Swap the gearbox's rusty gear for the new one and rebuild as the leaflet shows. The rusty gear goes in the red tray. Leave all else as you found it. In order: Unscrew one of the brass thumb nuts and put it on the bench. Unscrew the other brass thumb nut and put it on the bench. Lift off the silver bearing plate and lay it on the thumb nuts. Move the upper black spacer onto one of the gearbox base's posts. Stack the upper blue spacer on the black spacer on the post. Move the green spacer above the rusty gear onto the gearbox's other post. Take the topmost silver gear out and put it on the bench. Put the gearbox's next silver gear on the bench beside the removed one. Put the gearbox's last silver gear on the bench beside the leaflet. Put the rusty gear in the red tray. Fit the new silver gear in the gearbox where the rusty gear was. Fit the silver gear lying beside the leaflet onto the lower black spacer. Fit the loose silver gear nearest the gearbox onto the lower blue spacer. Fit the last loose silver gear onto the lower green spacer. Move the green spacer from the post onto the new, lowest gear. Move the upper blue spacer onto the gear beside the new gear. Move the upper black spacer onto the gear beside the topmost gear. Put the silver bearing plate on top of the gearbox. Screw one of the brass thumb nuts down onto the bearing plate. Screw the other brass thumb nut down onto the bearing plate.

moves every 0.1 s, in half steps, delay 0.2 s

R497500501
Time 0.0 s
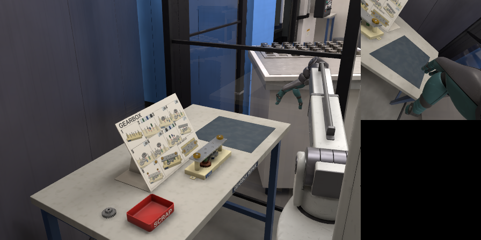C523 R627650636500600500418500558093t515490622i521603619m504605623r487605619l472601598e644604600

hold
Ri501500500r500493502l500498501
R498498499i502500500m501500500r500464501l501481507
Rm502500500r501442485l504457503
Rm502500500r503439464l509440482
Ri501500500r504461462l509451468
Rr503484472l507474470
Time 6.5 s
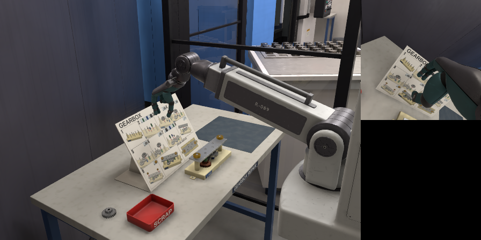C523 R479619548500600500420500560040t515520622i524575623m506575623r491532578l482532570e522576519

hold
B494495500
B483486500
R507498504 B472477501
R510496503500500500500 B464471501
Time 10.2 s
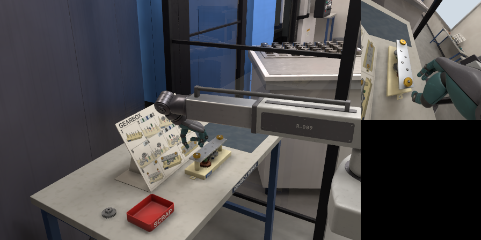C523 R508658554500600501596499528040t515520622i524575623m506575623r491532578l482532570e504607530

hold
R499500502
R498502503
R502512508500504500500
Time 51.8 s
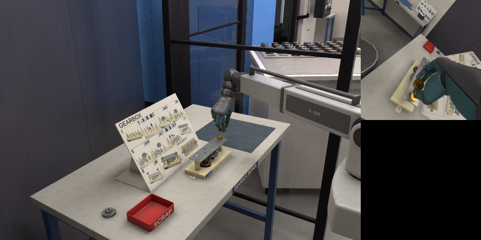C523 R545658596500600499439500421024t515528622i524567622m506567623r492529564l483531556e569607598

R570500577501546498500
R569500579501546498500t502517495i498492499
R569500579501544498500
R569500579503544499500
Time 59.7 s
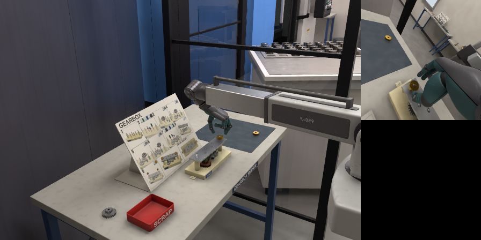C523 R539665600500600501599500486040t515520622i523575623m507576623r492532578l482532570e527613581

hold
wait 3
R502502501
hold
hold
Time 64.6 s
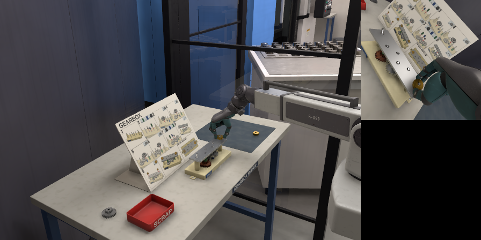C523 R539671600501600501401501511024t516527622i524566623m506566623r492529564l483531557e577617575

R498498503497384501500
R498498503497386498500
R499498502497386498500
R499498502497404498500
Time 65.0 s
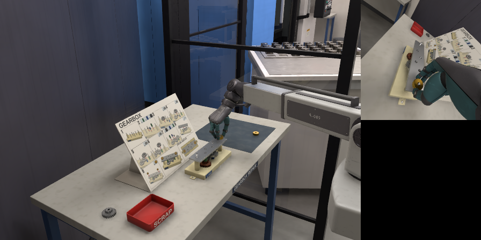C523 R539671600499600502426501433024t516527622i524566623m506566623r492529564l483531557e570618596

R498498503497430498500
R499498502497460498500
hold
hold
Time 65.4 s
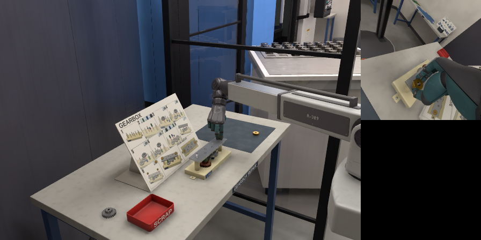C523 R539671600499600501479501402024t516527622i524566623m506566623r492529564l483531557e555618605

Rt500521493m500490497
R499498502500502500500t500510498i499494499m500495499r500500499
R499498502500504500500t500499500i500501500m500500499r500500501
R499498502498508499500m500500499r499500500
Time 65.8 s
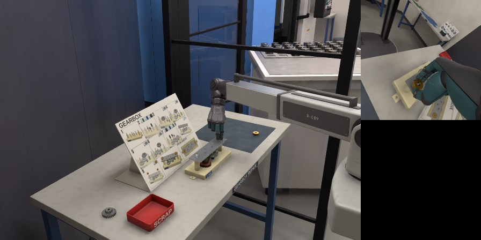C523 R539671600500600500481500402024t516527622i524566623m507567623r492529564l483531557e553618606

R499500502498528499500m500500499r500500499
R499500502500552500500t500499500i499500500m500501500r500500499
R500500500500582500500t500498500i500501500m500501500
R500500500500604500500t500495500i499506500m500505500r500500502l500500502
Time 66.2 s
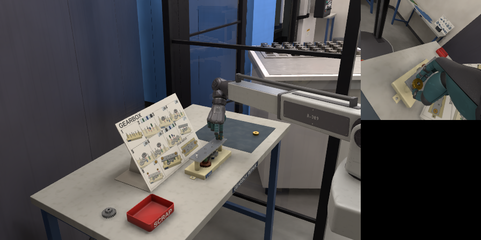C523 R539671600500600500467500406028t516525622i525568623m507569623r492529565l483531557e555618606

R500500500500614500500t500496500i499507499r500500505
R500500500500616500500i499504499r499502509l499500508
R501500498502618501500t499500500l500499508
R501500498502618501500i500499500r499502507l500501509
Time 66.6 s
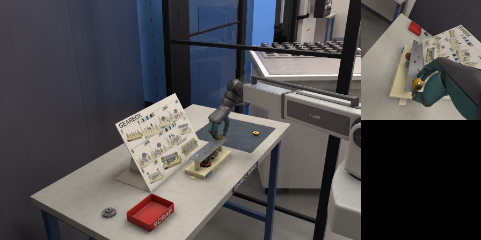C523 R539671600501600500412501453037t516521622i523574623m507573623r492529568l483531559e570618596

R501500498502616501500r500501503l500502507
R498500499503616499500r500501503l499502504
R498500499503612499500
R498498499503608499500l500500502
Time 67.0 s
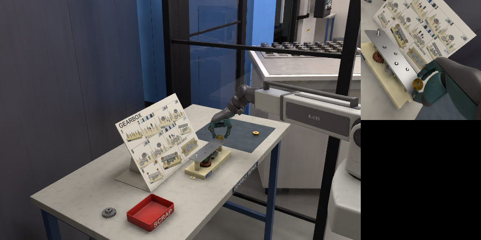C523 R540671600501600498407501536037t515522622i523574623m507574623r492531577l482532569e577618575

R498498499503606499500
R497500501503604499500
R497500501504608498500
R497500501502614497500
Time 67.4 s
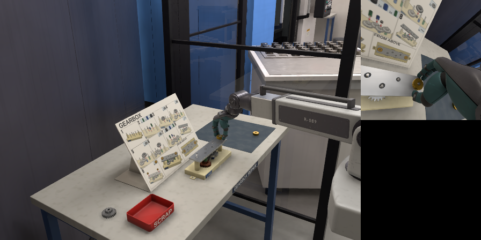C523 R540670600499600498460501592037t515522622i523574623m507574623r492532578l482532570e570617558

R496498502502616497500
R498500503500616496500
R499500502500618496500
R499498502500618496500
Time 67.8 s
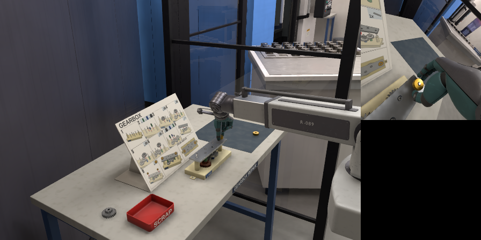C523 R539671600498600499540501591037t515522622i523574623m507574623r492532578l482532571e551617554

R499498502499618497500
R499500502497616498500
R499500502497600498500
R499498502498574496500
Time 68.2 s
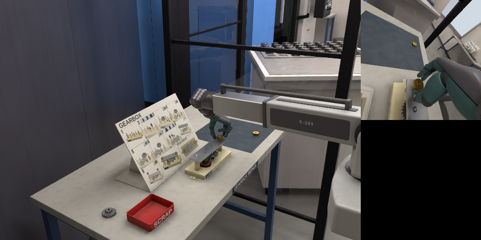C523 R539670600498600501596501529037t515522622i523574623m507574623r492532578l482532571e533618567

R500498500498544496500
hold
hold
Ri500501500
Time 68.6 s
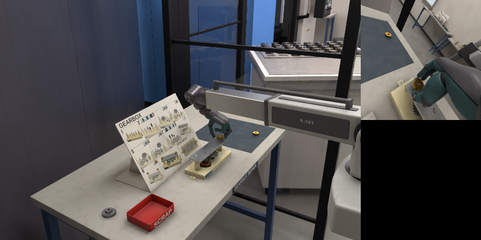C523 R539670600500600501599500483037t515522622i523574623m507574623r492532578l482532571e527618581

Rt500504500i500497500m500497500
R499502502500498500500t500505500i500496500m500495500
R499502502500496500500
R500502500500494500500t500504500i500496500m500495500
R500500500t500504500i500496500m499500500
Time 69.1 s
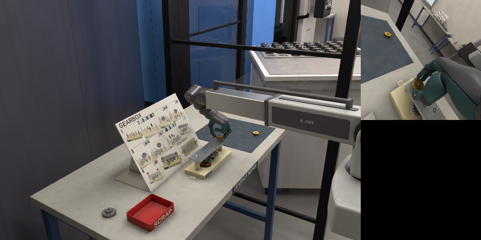C523 R539671600500600500599500484030t515525622i523571623m507570623r492532578l482532571e527618582

R500500500500492500500t500499500i500496500
R499500502499472502500t500501500i501500500m500499500
R500502500499448502500t500508498i500497499m500495499r500499498l500500499
R500500500500420500500t501514496i499494499m500492498r500499496l501499497
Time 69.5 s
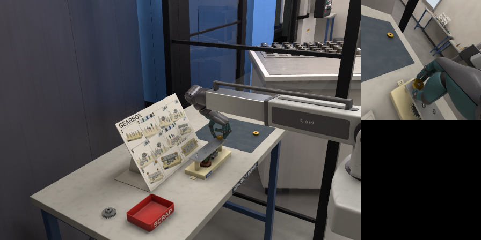C523 R539671600500600500600500490028t515526622i524568623m506570623r492532578l482532571e527618581

R500500500501398498500t501519494i499491498m500490497l502499496
R500500500502386501500r500499496l502500496
R500500500502382501500i499492498m500490497r500499496l502500496
R500500500502382501500r500499496l501499496
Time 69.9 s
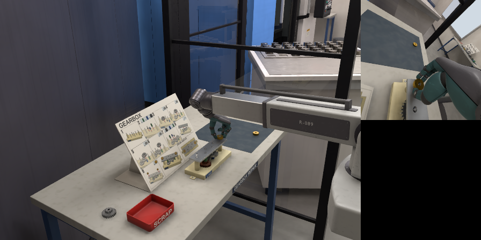C523 R539671600500600499586500550025t516528622i524567623m506568623r492531575l483531567e532618568

R500500500502384501500r500499496l501499496
R502500501502384501500r500499496l501499496
R502500501501384503500r500499496
R502500501501388503500t500518494r500499496l500500498
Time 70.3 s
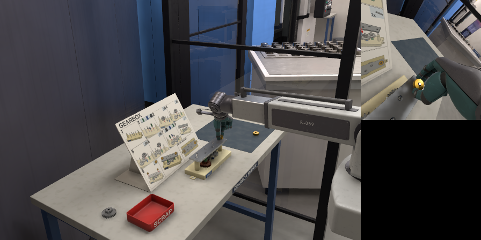C523 R539671600501600499519501598025t516527622i524566622m506568623r492529571l484530562e550617554

R501500503501392503500r500499496l500501498
R501500503501394503500
R501500503500394504500t499518494r500500496l500501499
R500500504500392504500
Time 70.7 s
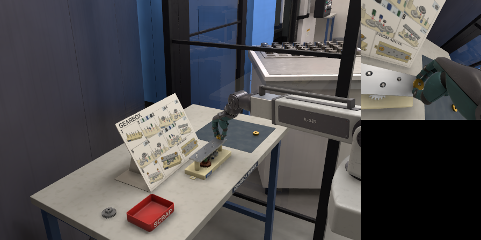C523 R539671599502600499442502581024t517528622i524567622m506567623r492528567l483530558e569617557

R500498504498388503500
R500498504499384502500
R498498503499384502500
R498498503497384501500
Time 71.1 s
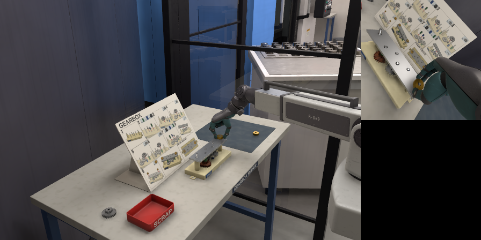C523 R539671599501600501401501515025t517528622i524566622m506567623r492528565l483531557e577617574

R498498503497384501500
R498498503497382501500
R498498503497384501500
R496498502497400498500
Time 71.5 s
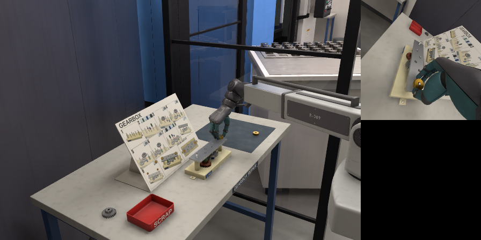C523 R540671599500600502424501435025t517528622i524567622m506568623r492528565l483531557e570618595

R496498502497426498500
R496498502498458499500t498518494r500501498l501500500
R496498502498482499500
hold
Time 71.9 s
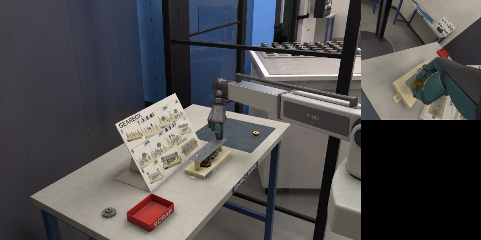C523 R540671600499600500478500402025t517528622i524567622m506568623r492528565l483531557e555618605

hold
R497498501500502500500t498512496i499495499m500493497
R497498501500504500500t499504499i500498500m500498499r500500499
R497498501500504500500t500499500i500501500m500501500r500500501
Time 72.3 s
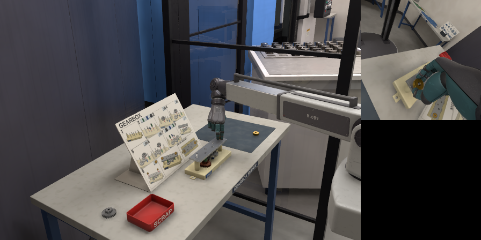C523 R540671600500600500482500402025t517528622i524567623m506568623r493529564l483531556e553618606

R497498501500508500500r499500500
R497500501500528500500t500499500i500501500m500501500r500500499
R497500501500552500500i500501500r500500499
R500500500500580500500t500497500i500503500m500503500
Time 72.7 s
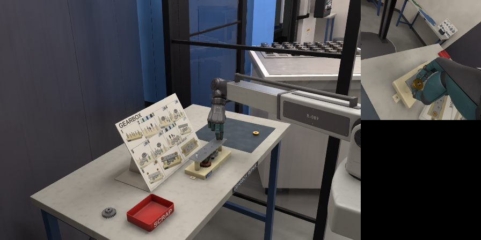C523 R539670600500600500476500403028t517526622i524569623m507569623r492529565l483531557e554618606

R500500500500604500500t500496500i500504500m500504500
R500500500500616500500i500503500
R500500500499618502500t499498500r499500503l500499504
R501500498501618503500r499501507l499500508
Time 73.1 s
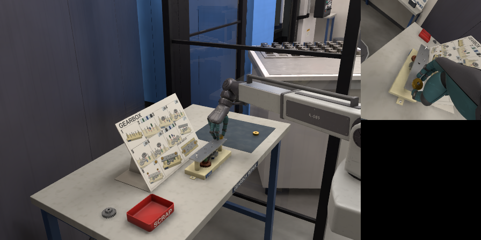C523 R539671600501600500424501435035t517523622i524572623m507573623r493529565l483531557e566618600

R501500498502616501500t499500500r499501505l499500506
R500500500502616501500t499500500i499500500r500500503l499502509
R500500500503616499500r500501503
R500500500503612499500l500501506
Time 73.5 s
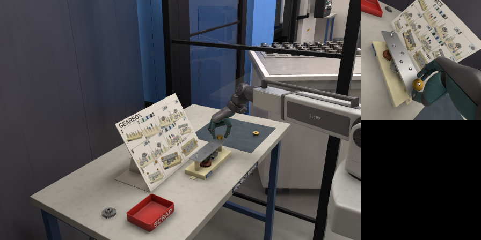C523 R539671600501600499401501515037t516522622i524573623m507574623r492530571l482530563e577618580

R498498499503610499500r499501503l501501504
R498498499503608499500r499501503l501501502
R497500501503606499500r499501503l501501502
R497500501503608499500
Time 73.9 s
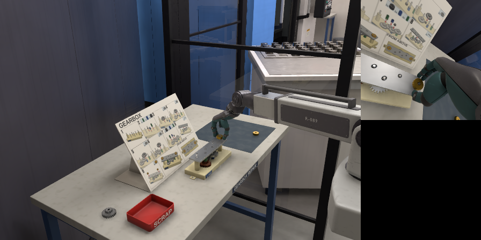C523 R540671600500600498444502583037t515522622i523573623m507574623r492531575l481532569e573617561

R496500502502612497500r500500501
R498498503502616497500
R498498503502618497500
R499498502500618496500
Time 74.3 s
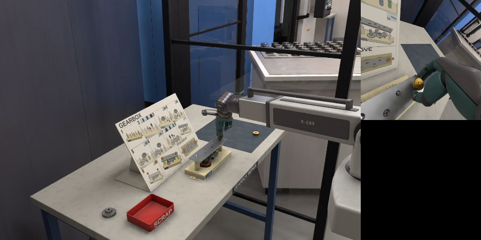C523 R539671600499600499520501598037t515522622i523573623m507574623r491531578l481532571e557617553

R499500502498618496500
R499500502498618496500
R499500502498616496500
R499498502498600496500
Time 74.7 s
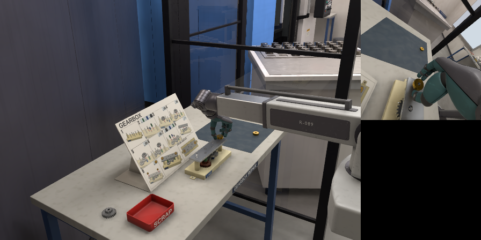C523 R539671600498600500587502549037t515522622i523573623m507574623r491531578l482532571e537617563

R499498502498572496500
R500500500498542499500
R500500500498518499500
hold
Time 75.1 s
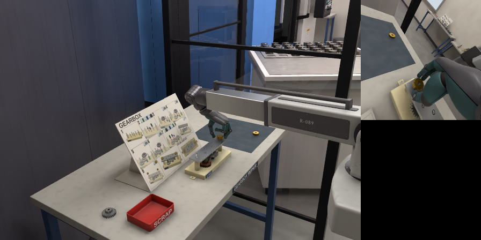C523 R539670600500600501599500488037t515522622i523573623m507574623r491531578l482532571e528618579

hold
Rt500501500i500501500m500498500
Rt500504500i500497500m500495500
R501500503500498500500t500506500i500496500m500494500
R501500503500496500500m500494500
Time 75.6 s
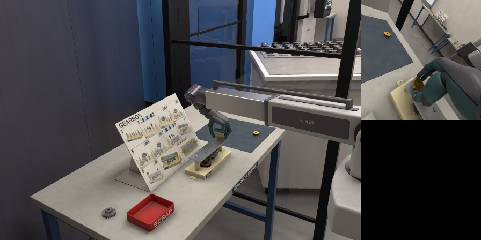C523 R539670600500600500599500483036t515522622i523573623m507573623r491531578l482532571e527618582

R500500500500494500500t500505500i500496500
Rt500500499i500496500m500499499
R500500500500492500500i500496500
R499500502500472500500t500506499i500499500m500495499
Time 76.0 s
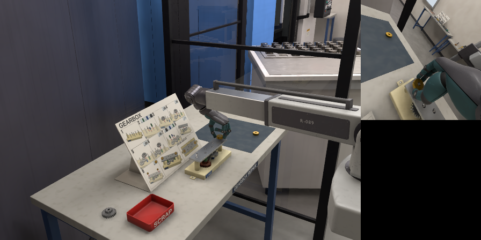C523 R539670600500600500599500486028t516526623i523569623m507568624r491531578l482532571e527618581

R499500502500448500500t500514497i500497499m500492498r500499496l501500497
R498500499500420500500t501519495i499494499m499489497l502499496
R500500500500398500500i499493498r500499496
R500500500502386501500t501518494i499492498m499488496r500499496l502499496
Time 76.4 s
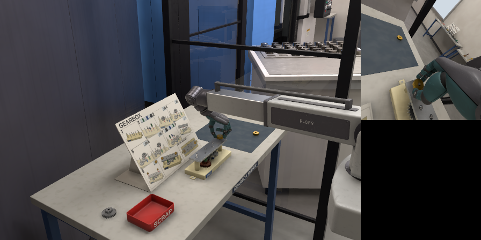C523 R539670600500600500599500514025t516527622i524568623m507568623r491531576l482532569e528618576

R500500500502384501500m500489496r500499496l502499496
R500500500502384501500r500499496
R501500503502384501500t500518493r500499496l501500496
R501500503501384503500
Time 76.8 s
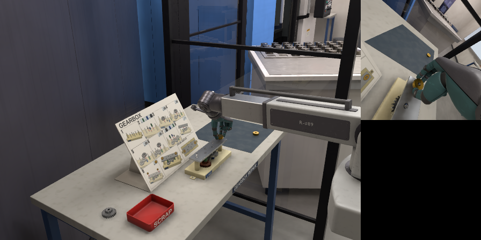C523 R539670600500600499557501582024t517528622i524567623m506567623r492530572l483530564e540617559

R500500500501384503500t499519494r500499496l501500497
R500500500501388503500r500499496l500500497
R501500503501392503500
R501500503500396504500r500500496l500501498
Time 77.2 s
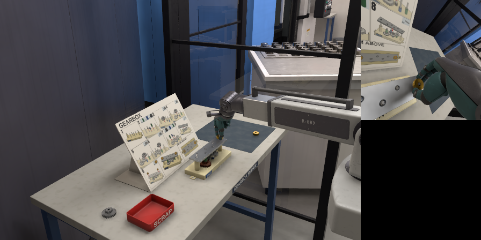C523 R539670599501600499476501597024t516528622i524567622m506567623r492528569l483530560e561617554

R501500503500396504500
R500500504498392503500
R498500503499386502500
R498498503498384503500t499518494r500501498
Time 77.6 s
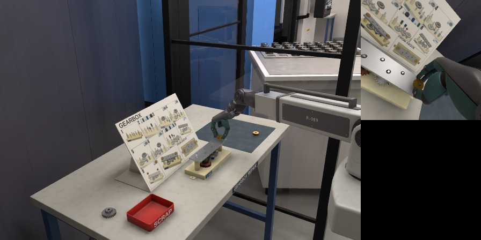C523 R539670599501600500415501553024t516528622i524567622m506567623r492528565l483531557e575617564

R498498503496384502500
R498500503497384501500
R498498503497384501500
R498498503497382501500
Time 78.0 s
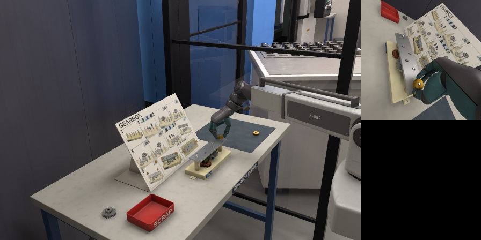C523 R540670599501600501404501472024t516528622i524567622m506567623r492529564l483531557e576617585

R496500502496384500500
R496498502497400498500
R496498502497428498500
R497498501498458499500
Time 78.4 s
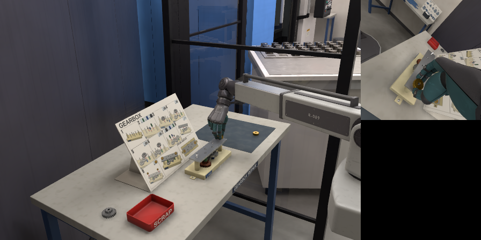C523 R540670600499600501457501410024t516528622i524567622m506567623r492529564l483531557e562618603

R497498501498482499500
hold
hold
R497498501498502499500t499513496i499495499m500493498
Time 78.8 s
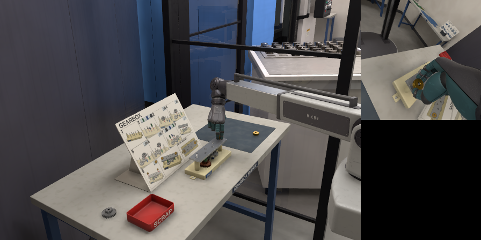C523 R540670600500600501482500402024t516528622i524567622m506567623r492529564l483531557e553618606

R497498501498504499500t499504499i500498500m500498499r500500499
R497498501500504500500t500499500i500501500m500501500r500500501
R497500501500508500500r499500500
R497500501500528500500t500499500i500501500r500500499
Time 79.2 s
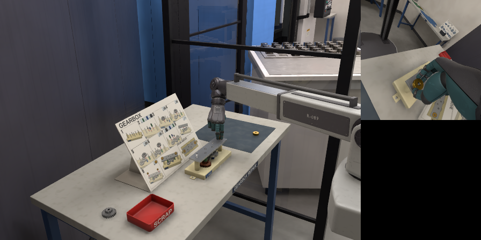C523 R539670600500600500480500402026t516527622i524568623m506568623r492529564l483531557e553618606

R499500502500552500500i500501500m500501500r500500499
R500500500500580500500t500497500i500503500m500503500
R500500500500604500500t499495500i500506500m500505500r500500503l500500502
R501498498499614502500r500499506l500500508
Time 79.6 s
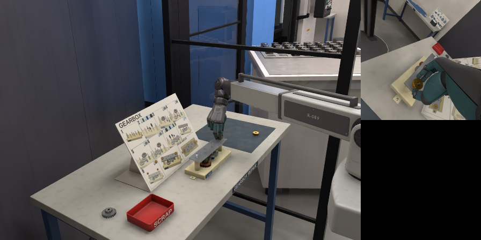C523 R539670600500600501455501411029t516525622i524570623m506569623r492529564l483531557e558618605

R503498499499618502500t499498499r499501509l500499508
R500500500500618500500i499500500l500500506
R500502500502618501500i500498500
R500500500502616501500i500498500r500501503l500501502
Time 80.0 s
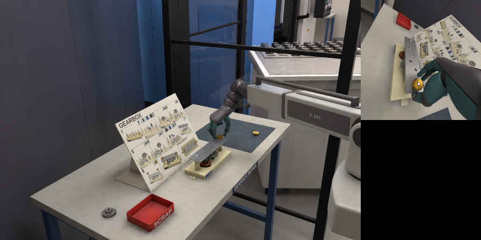C523 R539670600501600499404501473038t515521622i524575623m506574623r492529572l482531564e573617591

R500500500502616501500r500501503l500501502
R498500499503612499500r500501503l500501502
R498500499503610499500l500501505
R498498499503606499500
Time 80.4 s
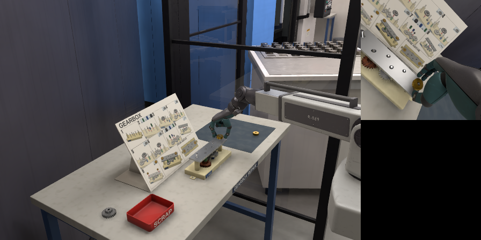C523 R540670600500600498416501554037t515521621i524573623m506574623r492530576l482532566e577617570

R497498501503606499500
R497500501504608498500
R496500502502614497500
R498498503502618497500
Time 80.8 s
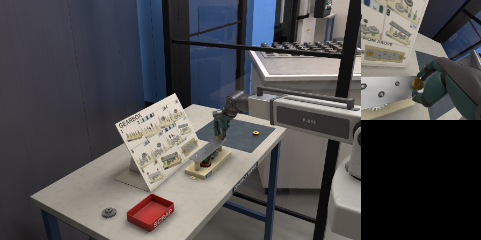C523 R539670600499600498478501598037t515521621i524573623m506574623r492531578l482532570e566617555

R498498503502618497500
R499500502500616496500
R499500502499616497500
R499500502499618497500
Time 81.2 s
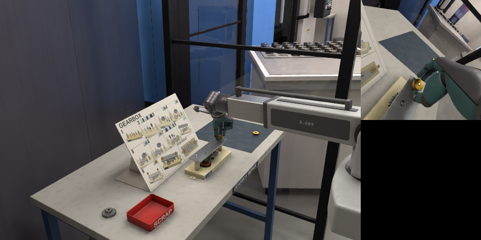C523 R539670600498600500559501581037t515521621i524573623m506574623r492531578l482532570e546617556

R499500502498616496500
R499498502497600498500
R499498502497574498500
R502498501497544498500
